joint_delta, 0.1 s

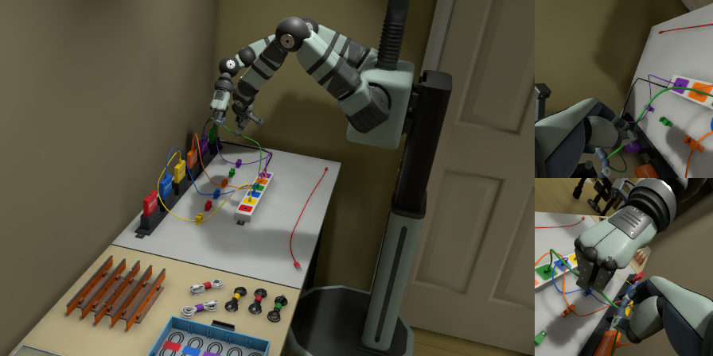R joints 115 -2 29 64 -14 -45 -68, 559 49 216, 0 -1 -100, -3 100 -1, 0, tips 15 33 91, 16 44 92, 6 38 53, -9 36 47. L joints 134 7 12 109 -25 -9 -91, 495 53 205, 33 -2 -94, 6 100 0, 0, tips 13 -33 105, 14 -45 106, 5 -37 62, -8 -34 55. Torso joints 770. Base. Camera -13 1707 945, 20 -86 -46, -96 -28 10

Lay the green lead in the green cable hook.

R493526475530485519474500t501508496i501493496m500500500r500500500 L484459535500526554547501t501485494i503516494m500500497r500500498 B500500500
